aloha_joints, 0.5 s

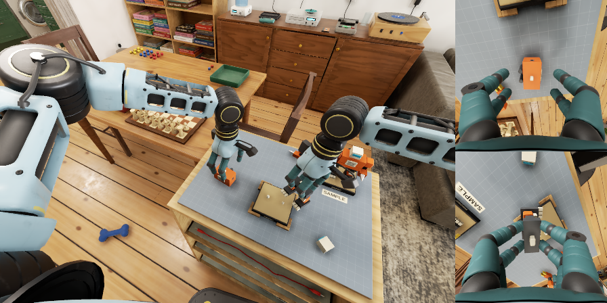R joints 99 37 -103 104 100 -80 -71, 440 -103 131, -7 6 -100, -71 70 9, 18, tips 19 -16 129, 19 18 131, -19 18 131, -19 -16 130. L joints 106 30 -118 97 102 -69 41, 481 118 98, 0 0 -100, -94 34 0, 67, tips 19 42 131, 19 -42 131, -19 -42 131, -19 42 131. Torso joints 678. Base. Camera 130 20 575, 64 17 -75, 26 -97 0
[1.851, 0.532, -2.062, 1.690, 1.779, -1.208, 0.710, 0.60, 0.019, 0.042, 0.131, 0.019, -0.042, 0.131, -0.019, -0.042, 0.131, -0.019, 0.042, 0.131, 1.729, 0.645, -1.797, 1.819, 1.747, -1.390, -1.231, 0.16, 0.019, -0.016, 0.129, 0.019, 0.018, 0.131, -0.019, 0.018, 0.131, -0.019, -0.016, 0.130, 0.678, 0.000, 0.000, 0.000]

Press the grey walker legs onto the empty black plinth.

[1.853, 0.533, -2.061, 1.692, 1.780, -1.209, 0.710, 0.61, 0.019, 0.042, 0.131, 0.019, -0.042, 0.131, -0.019, -0.042, 0.131, -0.019, 0.042, 0.131, 1.682, 0.449, -1.790, 1.723, 1.736, -1.397, -1.700, 0.03, 0.019, 0.024, 0.101, 0.019, -0.035, 0.074, -0.019, -0.035, 0.074, -0.019, 0.034, 0.077, 0.676, 0.000, 0.000, 0.000]
